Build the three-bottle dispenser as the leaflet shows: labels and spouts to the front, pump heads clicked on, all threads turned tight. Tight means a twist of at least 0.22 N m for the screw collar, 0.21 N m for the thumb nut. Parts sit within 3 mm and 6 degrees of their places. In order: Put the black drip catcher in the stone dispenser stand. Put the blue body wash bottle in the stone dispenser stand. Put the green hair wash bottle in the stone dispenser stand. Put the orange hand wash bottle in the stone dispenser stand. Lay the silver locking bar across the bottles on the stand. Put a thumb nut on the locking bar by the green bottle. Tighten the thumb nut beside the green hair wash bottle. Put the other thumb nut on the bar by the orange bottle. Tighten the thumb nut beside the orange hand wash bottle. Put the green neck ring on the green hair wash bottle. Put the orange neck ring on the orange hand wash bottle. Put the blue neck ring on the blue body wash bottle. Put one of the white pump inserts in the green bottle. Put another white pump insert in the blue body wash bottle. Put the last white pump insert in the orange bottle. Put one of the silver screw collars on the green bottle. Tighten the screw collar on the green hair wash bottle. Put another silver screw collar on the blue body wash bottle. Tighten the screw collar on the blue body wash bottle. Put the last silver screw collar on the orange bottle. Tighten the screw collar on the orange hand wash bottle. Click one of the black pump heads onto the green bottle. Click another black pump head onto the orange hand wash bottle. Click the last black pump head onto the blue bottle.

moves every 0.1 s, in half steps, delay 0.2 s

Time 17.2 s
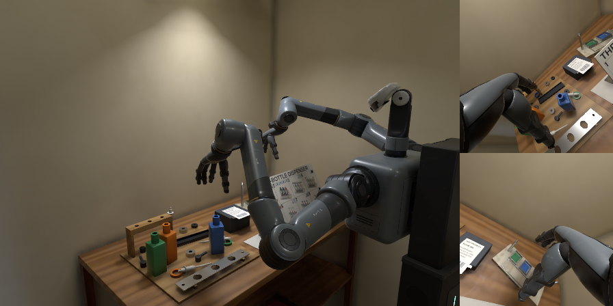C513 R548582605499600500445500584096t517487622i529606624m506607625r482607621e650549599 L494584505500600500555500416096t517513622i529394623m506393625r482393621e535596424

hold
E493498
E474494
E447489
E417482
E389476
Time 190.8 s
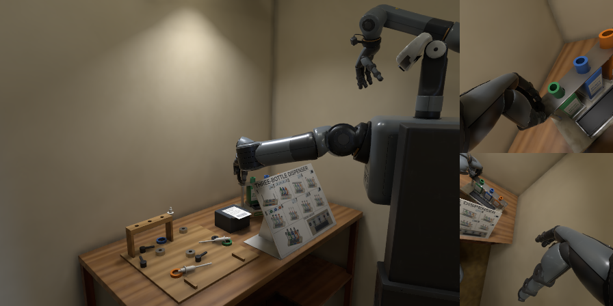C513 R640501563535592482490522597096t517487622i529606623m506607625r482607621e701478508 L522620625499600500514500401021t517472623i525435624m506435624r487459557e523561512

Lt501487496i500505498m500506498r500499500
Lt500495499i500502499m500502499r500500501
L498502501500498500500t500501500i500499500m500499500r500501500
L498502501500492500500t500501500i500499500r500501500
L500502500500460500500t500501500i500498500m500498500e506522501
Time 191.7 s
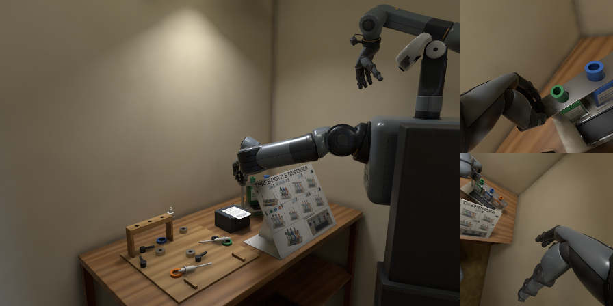C513 R640501563535592482490522597096t517487622i529606623m506607625r482607621e701478508 L521620625500600499548499412027t517476623i525432624m506432624r487458557e524565513

L503498501501396502500i500499500m500498500r500501504
L503498501501396502500r500501505
L504498500498398501500r500501505e565520589
L504498500498402501500i500499500r500500506
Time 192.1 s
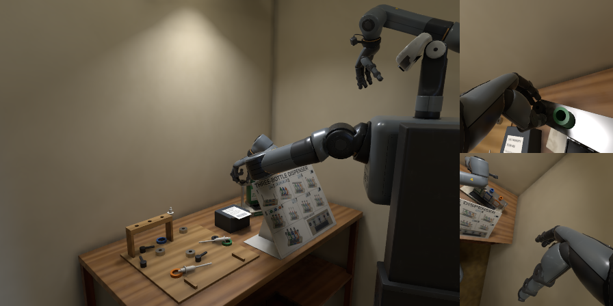C513 R640501563535592482490522597096t517487622i529606623m506607625r482607621e701478508 L521620626500600501596500473031t517477623i526430624m506430624r487459559e532574525

L503498498498412501500
L505498497498444501500t500501500r500500503
L503498498498480501500
Lr500500501
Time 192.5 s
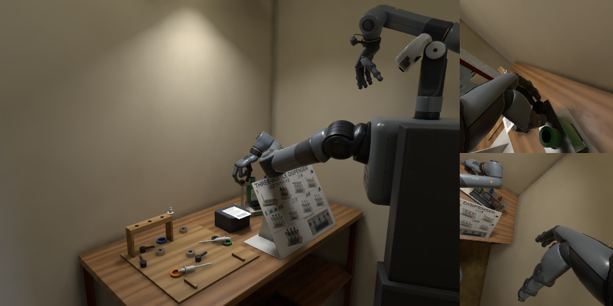C513 R640501563535592482490522597096t517487622i529606623m506607625r482607621e701478508 L521619626500600500592500540032t517477623i526429624m506429624r487459566e547577544

hold
Lt500498500m500502500
Lt500496500i500503500m500505500
Lt500496500
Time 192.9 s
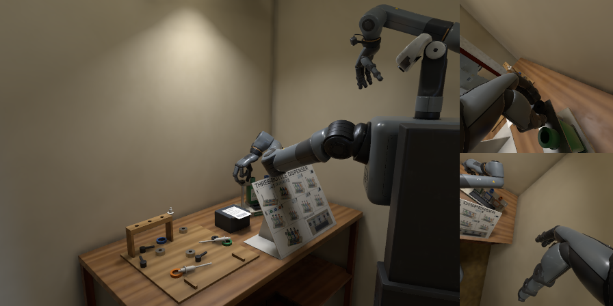C513 R640501563535592482490522597096t517487622i529606623m506607625r482607621e701478508 L521619625499600500590501543033t517478623i526429624m506429624r487460567e549577546

Lt500496500m500505500
L500500500t500497500i500498500m500505500
Lt500497500m500505500
Lt500501500i500499500m500500499
